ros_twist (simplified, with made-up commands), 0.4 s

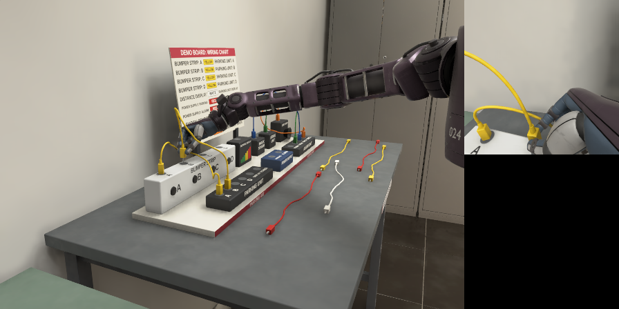R 594 -452 137, 38 66 -65, 86 -50 -1, 3, tips 12 27 105, 13 47 106, 5 38 52, -9 36 47, -19 35 43. Base. Camera 530 568 396, -6 -96 -26, -100 7 -1

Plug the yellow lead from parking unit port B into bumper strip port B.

twist: {linear: {x: -0.002, y: -0.001, z: -0.015}, angular: {x: 0.00, y: 0.00, z: 0.00}}
gripper: {position: 0.000}
thumb: {thumb_x: 0.000, thumb_y: 0.000, thumb_z: 0.000}
index: {index_x: 0.000, index_y: 0.000, index_z: 0.000}
middle: {middle_x: 0.000, middle_y: 0.000, middle_z: 0.000}
ring: {ring_x: 0.000, ring_y: 0.000, ring_z: 0.000}
little: {little_x: 0.000, little_y: 0.000, little_z: 0.000}
cmd_vel: {linear: {x: 0.000, y: 0.000}, angular: {z: 0.000}}
